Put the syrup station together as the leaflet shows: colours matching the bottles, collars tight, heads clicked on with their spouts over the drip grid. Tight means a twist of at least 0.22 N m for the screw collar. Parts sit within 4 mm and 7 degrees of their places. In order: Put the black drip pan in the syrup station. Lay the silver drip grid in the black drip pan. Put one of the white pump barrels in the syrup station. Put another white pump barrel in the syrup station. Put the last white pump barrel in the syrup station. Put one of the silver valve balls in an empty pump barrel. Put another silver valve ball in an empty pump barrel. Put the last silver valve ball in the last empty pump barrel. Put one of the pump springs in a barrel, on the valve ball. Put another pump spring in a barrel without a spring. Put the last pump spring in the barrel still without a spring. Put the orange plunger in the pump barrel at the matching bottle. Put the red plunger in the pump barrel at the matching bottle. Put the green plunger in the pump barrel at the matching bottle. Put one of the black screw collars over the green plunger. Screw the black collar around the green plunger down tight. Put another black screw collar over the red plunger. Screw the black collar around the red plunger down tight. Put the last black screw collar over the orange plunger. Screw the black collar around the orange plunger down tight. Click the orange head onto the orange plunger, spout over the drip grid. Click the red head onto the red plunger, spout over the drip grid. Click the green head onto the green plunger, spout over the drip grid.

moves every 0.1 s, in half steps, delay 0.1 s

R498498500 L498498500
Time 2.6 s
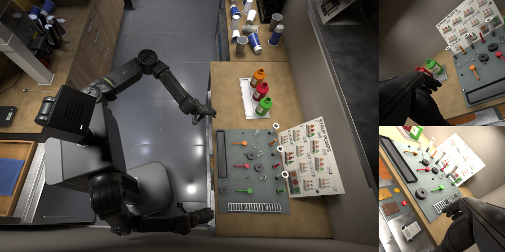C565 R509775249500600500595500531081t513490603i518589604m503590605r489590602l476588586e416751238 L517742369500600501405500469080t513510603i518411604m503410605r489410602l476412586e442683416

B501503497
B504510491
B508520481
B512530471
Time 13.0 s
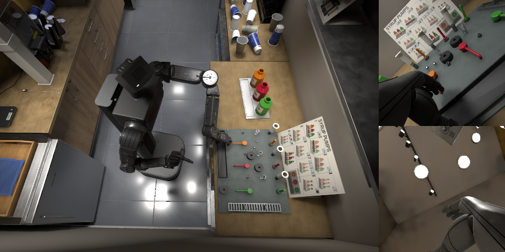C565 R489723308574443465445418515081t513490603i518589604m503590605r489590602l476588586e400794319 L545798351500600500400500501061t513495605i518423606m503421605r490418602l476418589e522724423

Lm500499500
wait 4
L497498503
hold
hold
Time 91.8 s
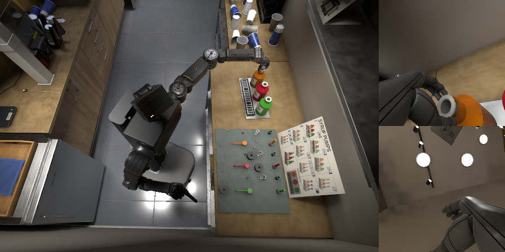C565 R494723265566443450449418526081t513490603i518589604m503590605r489590602l476588586e409794293 L620770480502600501414503450041t512489604i521436605m506435605r491465548l481466544e524723459

L480444471500516500500t500499500l500500502
L464440447500530500500r500500502l500500501
L450450428500542500500l500500501
L444464420500546500500r500500502
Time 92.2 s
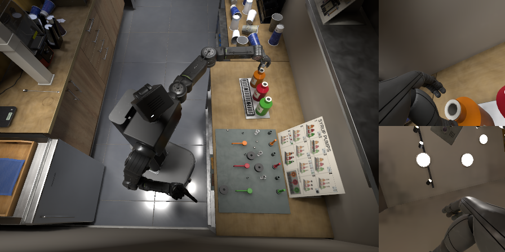C565 R494723265566443450449418526081t513490603i518589604m503590605r489590602l476588586e409794293 L618763476503600501410503457049t512492604i520431605m506430605r491466553l481466548e520721461

L443490414500548502500l501500501
L443512412500548502500
Re498500500 L441528412500548502500e455506521
L439536411498548502500l500500501
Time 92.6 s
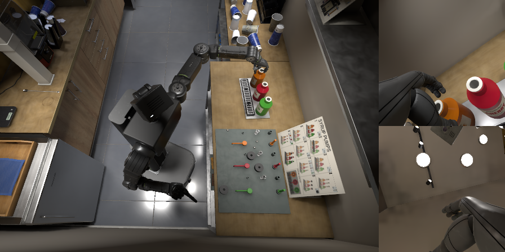C565 R494723265566443450449418526081t513490603i518589604m503590605r489590602l476588586e409794293 L609760462503600501402503483048t512491604i520431605m506430605r491466555l482467549e510720467

L439540411498548502500
L440542409497548503500
L440542409499548504500l500501501
L440542409500548502500
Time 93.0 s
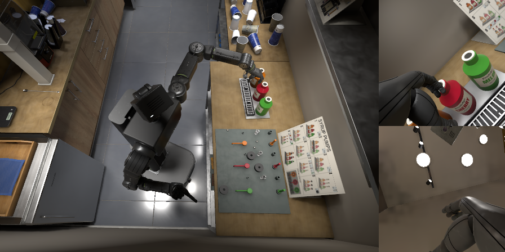C565 R494723265566443450449418526081t513490603i518589604m503590605r489590602l476588586e409793293 L599766447503600501401503511048t512491604i520431605m506430605r491466555l482467550e503721470

L440542409500548502500
L439542411498548502500
L442540410498548502500
L442542410498548502500
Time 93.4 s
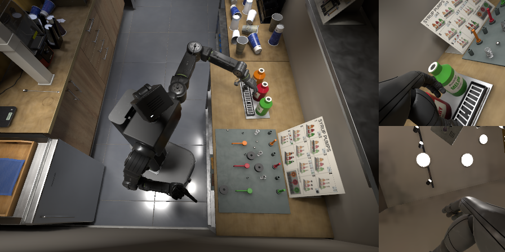C565 R494723265566443450449418526081t513490603i518589604m503590605r489590602l476588586e409794293 L590774432502600501408502538048t512491604i520431605m506430605r491466555l482468551e500721471

L442542410500548502500
L440542409500548502500
L440542409500548502500
L440542409500548502500
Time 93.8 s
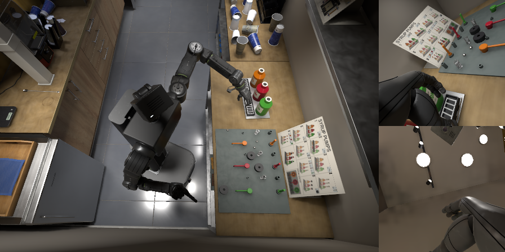C565 R494723265566443450449418526081t513490603i518589604m503590605r489590602l476588586e409794293 L580781417502600500422501563048t512491604i520431605m506430605r491466555l482468551e501721471

L441544412500548502500
L441544412500548502500
L441544412498548502500
L441544414498546502500
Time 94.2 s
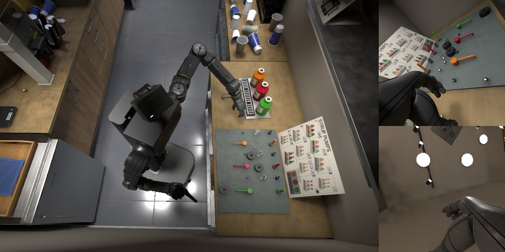C565 R494723265566443450449418526081t513490603i518589604m503590605r489590602l476588586e409794293 L570789401501600500443500582048t512491604i520431605m506430605r491466555l482468551e506721469

L442542416500546502500
L446540419500544502500
L457532433500536500500
L468524450500526500500
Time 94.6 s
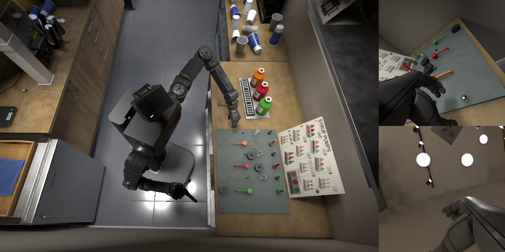C565 R494723265566443450449418526081t513490603i518589604m503590605r489590602l476588586e409794293 L561796387500600500468500595048t512491604i520431605m506430605r491466555l482468551e515724464

L479514473500514500500
hold
hold
L498498500
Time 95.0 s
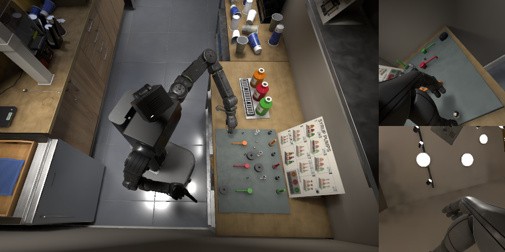C565 R494723265566443450449418526081t513490603i518589604m503590605r489590602l476588586e409793293 L557800380500600500479500598048t512491604i520431605m506430605r491466555l482468551e519726462

hold
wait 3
L500498500
hold
hold
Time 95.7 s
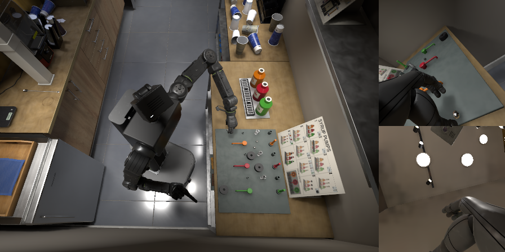C565 R494723265566443450449418526081t513490603i518589604m503590605r489590602l476588586e409794293 L557800380500600500479500598048t512491604i520431605m506430605r491466555l482468551e519726462

hold
hold
L499520504t500495500i500505500m500505500
L503540505500502500500
L503554505t500495500i500505500m500505500
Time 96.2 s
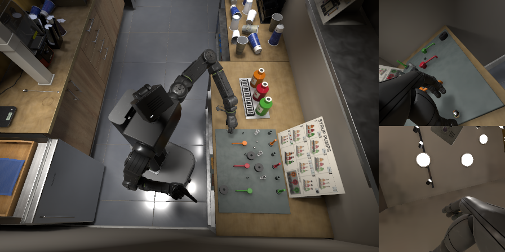C565 R494723265566443450449418526081t513490603i518589604m503590605r489590602l476588586e409793293 L558801381500600500479500598044t512489605i520433605m506432605r491466555l482468551e519726461

L502550502t500496500i500505500m500505500
L500536502t500496500i500505500m500505500
L498522502t500496500i500505500m500505500
Lt500496500i500505500m500505500
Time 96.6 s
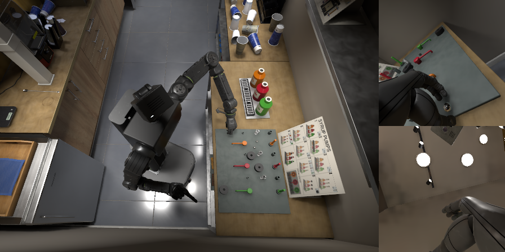C565 R494723265566443450449418526081t513490603i518589604m503590605r489590602l476588586e409794293 L558810381499600500480500598033t513484605i520439605m506438605r491466555l482468551e522728459

Lt500496500i500505500m500505500
L498500500t500496500i500505500m500505500
Lt500496500i500505500m500505500
Lt500495500i500505500m500505500
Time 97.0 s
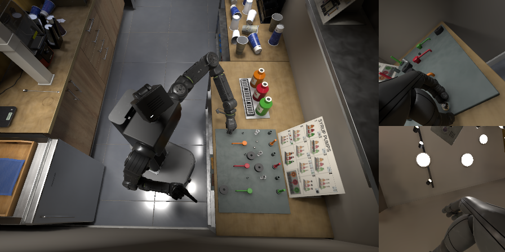C565 R494723265566443450449418526081t513490603i518589604m503590605r489590602l476588586e409793293 L558810381499600500480500598022t513480605i520445605m505444605r491466555l482468551e522729459

Lt500495500i500505500m500505500
Lt500495500i500505500m500506500
Lt500495500i500505500m500506500
Lt500500499i500506500m500501500
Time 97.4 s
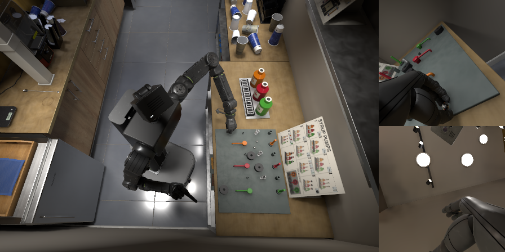C565 R494723265566443450449418526081t513490603i518589604m503590605r489590602l476588586e409794293 L558811381499600500480500598012t513475605i520451606m506450606r491466555l482468551e523729459

Lt500496499i500502499m500502499l501500499
Lt501491497i499503498m499504497r500500499l501499498
Lt501487496i499503498m499505497r500500497
L496490499t501490497m500504498l501500498
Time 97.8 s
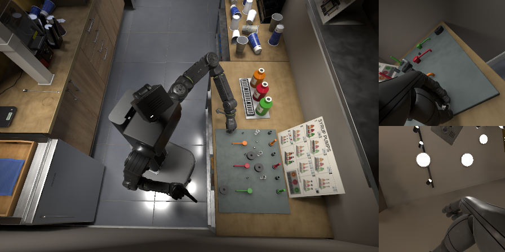C565 R494723265566443450449418526081t513490603i518589604m503590605r489590602l476588586e409794293 L558811381499600500480500598010t513474604i520452605m505451605r491466555l482467549e523729459

L496482499l500500498
L498468500t500492498r500500498
L498458500r500500498l500500498
L498454500
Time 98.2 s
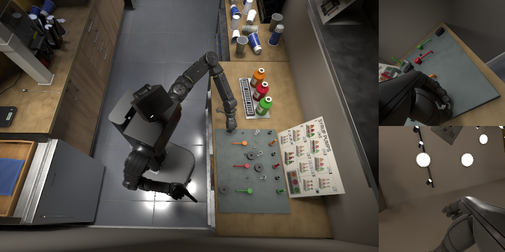C565 R494723265566443450449418526081t513490603i518589604m503590605r489590602l476588586e409794293 L558807381499600500480500598009t513474604i520452605m506451605r491466552l482467547e522728460

L498458500r500500498l501499498
L496474499502500500500
hold
Lt501491498r500499498l500500498
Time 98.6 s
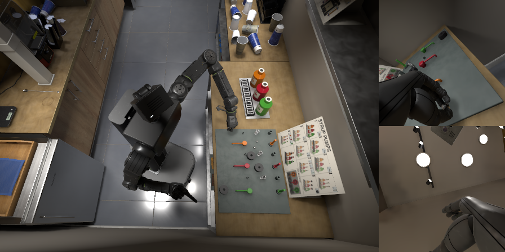C565 R494723265566443450449418526081t513490603i518589604m503590605r489590602l476588586e409794293 L558801381499600500480500598009t513474604i520452605m506451605r492466550l482466545e520726461

hold
L498498500
L500496502
L506490511500494500500
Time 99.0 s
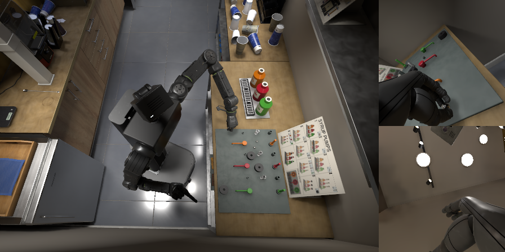C565 R494723265566443450449418526081t513490603i518589604m503590605r489590602l476588586e409794293 L558801381499600500480499598009t513474604i520452605m506451605r492466548l482466543e520726461

L513482523500486500500
L526472542500474500500r500499499l500499500
L534464559500464500500
L544458571500458500500
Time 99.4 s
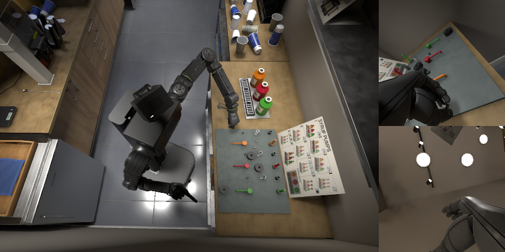C565 R494723265566443450449418526081t513490603i518589604m503590605r489590602l476588586e409794293 L561798386499600500470499595009t513474604i520452605m506451605r492465548l482466543e517725463

L547456578500456500500
L549456578500454498500
L548456580500454498500
L548458580500454498500
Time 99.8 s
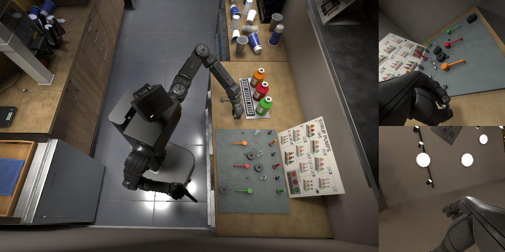C565 R494723265566443450449418526081t513490603i518589604m503590605r489590602l476588586e409793293 L570791399499600500446500584009t513473604i520452605m506451605r492465547l482465543e509722467

L550460580500454500500t501490497i499505498m499505498r500499500e470494514
L550464580502454500500m499506498e473496513
L550464580502454500500t501489497e480500508
L550466582502454498500t501488496i499506498m500506497
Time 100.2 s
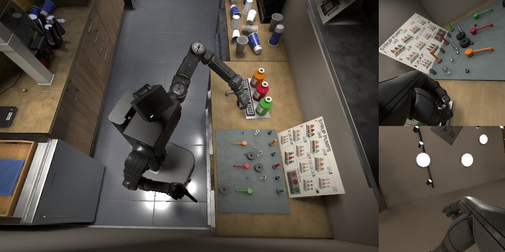C565 R494723265566443450449418526081t513490603i518589604m503590605r489590602l476588586e409794293 L579784414499600500425499566009t513473604i520452605m505451605r492464547l482465543e503720470

L552468583500454498500
L552468583500454498500
L552468583500454498500
L550468582502454498500
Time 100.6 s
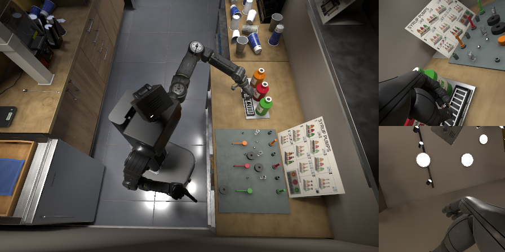C565 R494723265566443450449418526081t513490603i518589604m503590605r489590602l476588586e409794293 L588779428499600499410500543008t513473604i521453605m505451605r492464547l482465543e501720470

L550470582502454498500
L552470583502454500500
L552470583502454500500
L552470583502454498500
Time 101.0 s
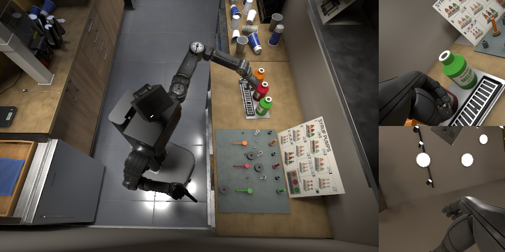C565 R494723265566443450449418526081t513490603i518589604m503590605r489590602l476588586e409794293 L597774443499600499402499517008t513473604i521453605m505451605r492464547l482465543e503719470

L552472583502454498500
L552474583502454498500
L552476583502454498500
L553478585502454498500
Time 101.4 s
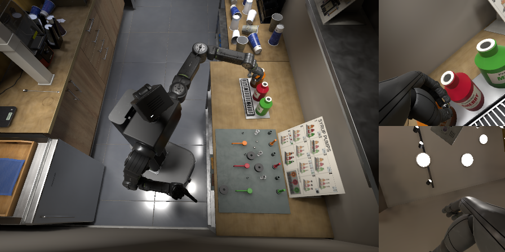C565 R494723265566443450449418526081t513490603i518589604m503590605r489590602l476588586e409794293 L606769458499600499401499490008t513473604i521453605m505451605r492464547l482465543e508720468

L554480583502454498500
L552482583502456498500
L549484576502458498500
L540488562502466498500
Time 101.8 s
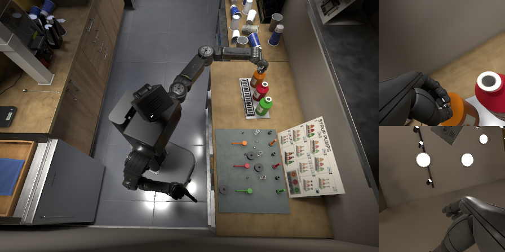C565 R494723265566443450449418526081t513490603i518589604m503590605r489590602l476588586e409794293 L615766472499600499407499464008t513473604i521453605m505451605r492464547l482465543e517721463

L527492545502474498500
L515496526
hold
Lt500490497i498505498m500505498
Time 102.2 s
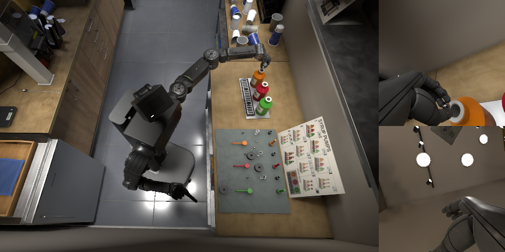C565 R494723265566443450449418526081t513490603i518589604m503590605r489590602l476588586e409794293 L620765480499600499413499451008t513473604i521453605m505451605r492464547l482465543e525723458

Lt500492498i498504498
hold
hold
L497500495i499504499
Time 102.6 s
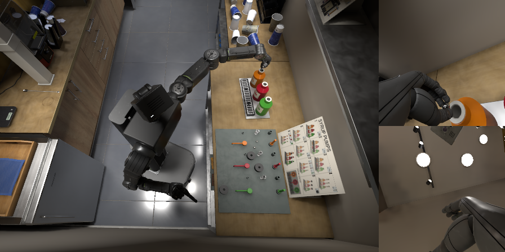C565 R494723265566443450449418526081t513490603i518589604m503590605r489590602l476588586e409794293 L620765480500600500413500451009t513474604i520452605m506451605r492464547l482465543e525723457

L497506495
L497512495
L498518498
L498522498
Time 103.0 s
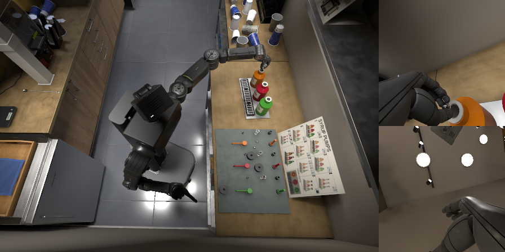C565 R494723265566443450449418526081t513490603i518589604m503590605r489590602l476588586e409794293 L620767480500600500413500451009t513474604i520452605m506451605r492464547l482465543e525723457

L496520499e502500500
L496514499e502498500
Le502496500
hold
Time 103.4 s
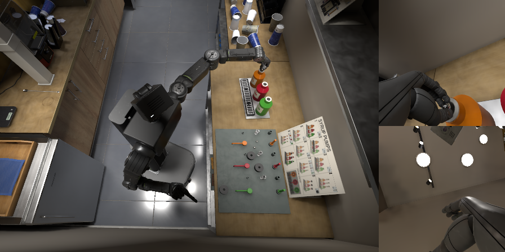C565 R494723265566443450449418526081t513490603i518589604m503590605r489590602l476588586e409793293 L620770480500600500413500451009t513474604i520452605m506451605r492464547l482465543e525723457

hold
hold
L497494497t500493498i499503499m500503499
Lt500498500i500501500m500501500
Lt500501500i500499500m500499500
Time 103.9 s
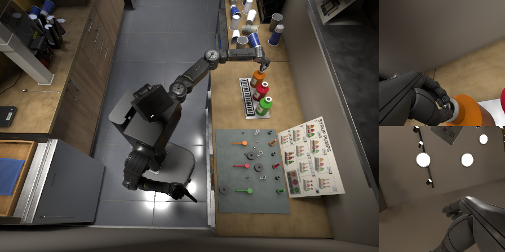C565 R494723265566443450449418526081t513490603i518589604m503590605r489590602l476588586e409793293 L620770480500600500413500451009t513474604i520452605m506451605r492464547l482465543e525723457

L498496500t500501500i500499500m500499500
L498496500t500502500i500498500m500498500
Lt500502500i500497500m500498500
Lt500505500i500493500m500493500r500501501l500500501
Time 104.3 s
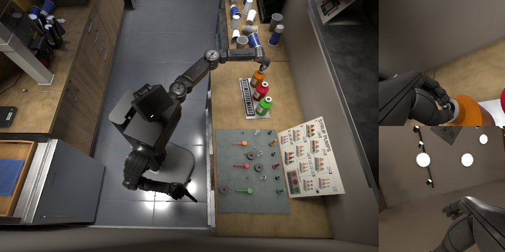C565 R494723265566443450449418526081t513490603i518589604m503590605r489590602l476588586e409793293 L621770480500600500413500451013t513476605i520451605m506449606r492464547l482465543e525723457

L497494497t500510500i500488500m500488500r500501504l500501503
L495478493t500510500i500487500m500488500r500501503
L494460482t500506500r500502503l501502503
L490446451500504500500r500501504l501501503
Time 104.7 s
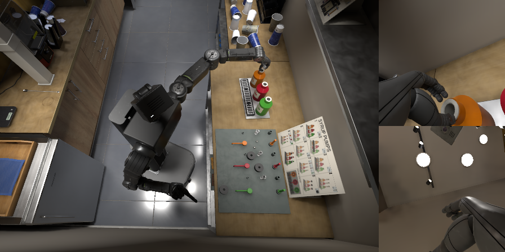C565 R494723265566443450449418526081t513490603i518589604m503590605r489590602l476588586e409793293 L620769480500600500413500451032t513484605i520439605m506438606r492465550l482466546e525723457

L485442419498508500500l501501503
L474456392498512500500r500499503
L463476379500512500500r500500502
L453504375500512502500l500500501
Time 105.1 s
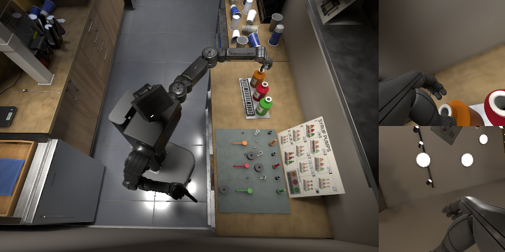C565 R494723265566443450449418526081t513490603i518589604m503590605r489590602l476588586e409793293 L619760468500600500411500454039t512486605i520435605m506435606r492466554l483467549e522721460

L447522374500512502500
L445534376498512502500
L445536378498512502500
L447538376498514502500
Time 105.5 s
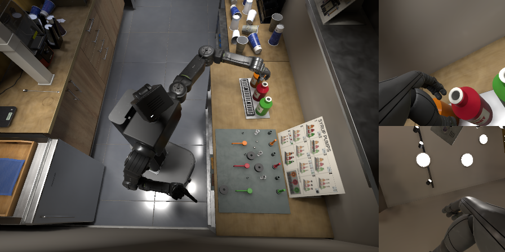C565 R494723265566443450449418526081t513490603i518589604m503590605r489590602l476588586e409794293 L611763447500600501408500460039t512487605i520435605m506435606r492466555l482467550e517721463

L452538373498514502500
L462538371498514502500
L473540369498512502500
L486540368498512502500e556512461
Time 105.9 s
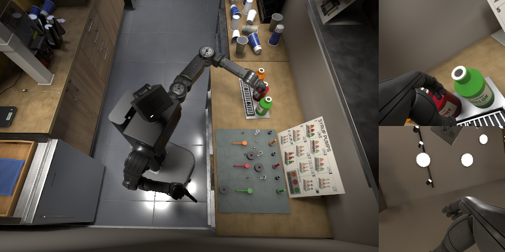C565 R494723265566443450449418526081t513490603i518589604m503590605r489590602l476588586e409794293 L603769426500600500406500467039t512487605i520435605m506435606r492466555l482467550e519722462

L494540368498512502500e564514448
L506536368500512500500e568510441
L512538370500514500500e571518429
L515540372500514500500
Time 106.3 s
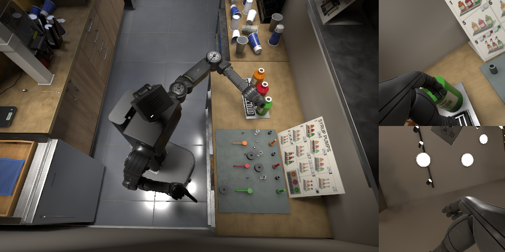C565 R494723265566443450449418526081t513490603i518589604m503590605r489590602l476588586e409793293 L603776403499600500404499474039t512487605i520435605m506435606r492466555l482467550e529724454

L515548374498512500500
L512556378498512500500
L507562381498512500500
L502568388500512500500
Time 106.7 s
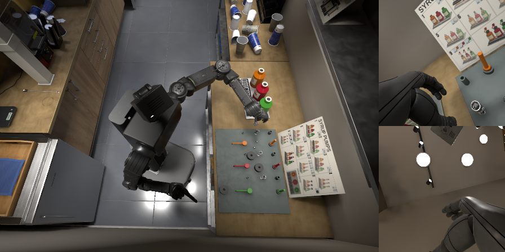C565 R494723265566443450449418526081t513490603i518589604m503590605r489590602l476588586e409793293 L606785382499600500402499481039t512487605i520435605m506435606r492466555l482467550e540729440

L496570397500512498500e534534419
L493562419498510498500
L492546441498508498500
L495526468
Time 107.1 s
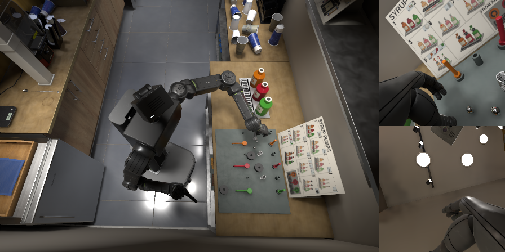C565 R494723264566443450449418526081t513490603i518589604m503590605r489590602l476588586e408793293 L606796364499600500401499488039t512487605i520435605m506435606r492466555l482467550e547735426

hold
hold
hold
L498518500t500496500i500503500m500504500
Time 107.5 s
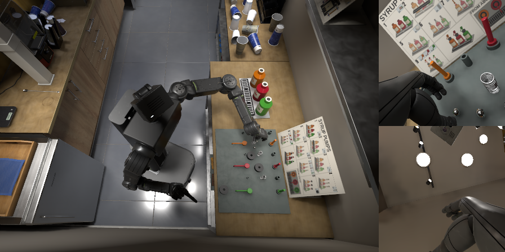C565 R494723264566443450449418526081t513490603i518589604m503590605r489590602l476588586e408793293 L606800360499600499401499490039t512487605i520435605m506435606r492466555l482467550e548737423

L498538502t500494500i500505500m500506500
L498552502i500505500m500506500
L500550502t500495500i500505500m500506500
L500536500t500495500i500505500m500506500
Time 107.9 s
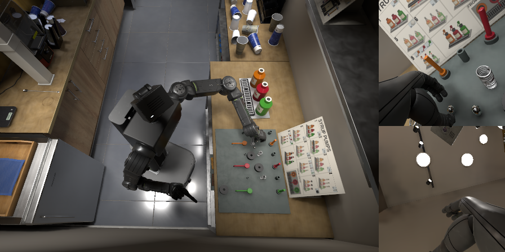C565 R494723264566443450449418526081t513490603i518589604m503590605r489590602l476588586e408793293 L606806360499600499401499490028t513481605i520440605m506441606r492466555l482467550e548739422

L498522502t500495500i500505500m500506500
Lt500495500i500505500m500506500
Lt500495500i500505500m500507500
Lt500494500i500506500m500507500
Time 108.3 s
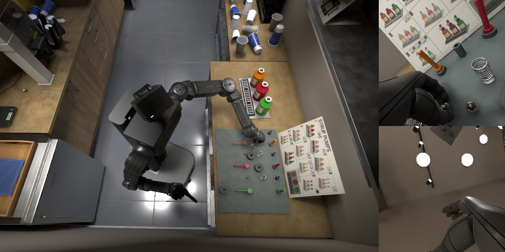C565 R494723264566443450449418526081t513490603i518589604m503590605r489590602l476588586e408793293 L606810360500600499401499490016t513476605i520446606m506448606r492466555l482467550e547742421

Lt500498500i500506500m499502499
Li500506500
L498500500t500499499i500506500
Li500506499m500501499
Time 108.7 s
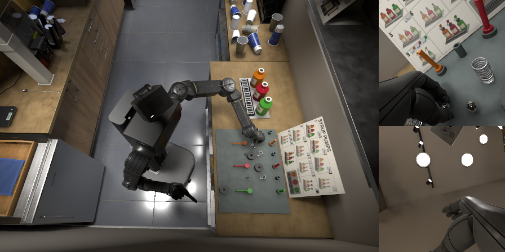C565 R494723264566443450449418526081t513490603i518589604m503590605r489590602l476588586e408793293 L606810360500600499401500490011t513475605i520452606m505450606r492466555l482467550e547742421

L498498500t500492498i499502499m500503499
L498490500t501486496i499502498m500505498r500500498l500500498
L498482500
L498468500t501489497i499504498r500500497l501500498
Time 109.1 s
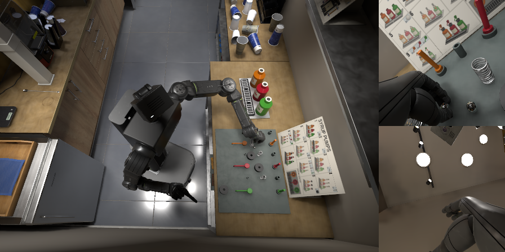C565 R494723264566443450449418526081t513490603i518589604m503590605r489590602l476588586e408793293 L606810360500600499401500490009t513473605i520453605m505450606r492466554l482467549e547742421

L498458500m500506497l501500498e505478505
L498454500r500500498
L498458502r500500498l500500498
L498472502
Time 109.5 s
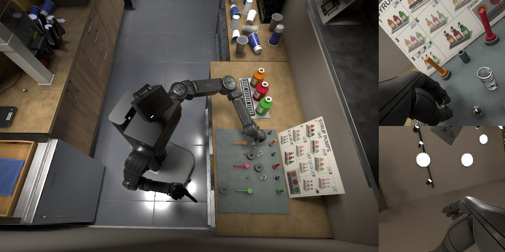C565 R494723264566443450449418526081t513490603i518589604m503590605r489590602l476588586e409793293 L606803360500600499401500490008t513473605i520453605m505450605r492466552l483467547e548739422

Lr500500498l500500498
hold
hold
L499480504r500499498l500499499
L501460513
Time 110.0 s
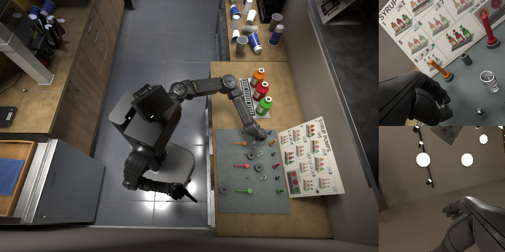C565 R494723264566443450449418526081t513490603i518589604m503590605r489590602l476588586e409793293 L606801360500600499401499490008t513473605i520453605m505450605r492466550l483467545e548737423

L504430529
L506410546
L509398561r499499499l500499499
L511398574502498500500t501489497i499505498m500507497e480450555
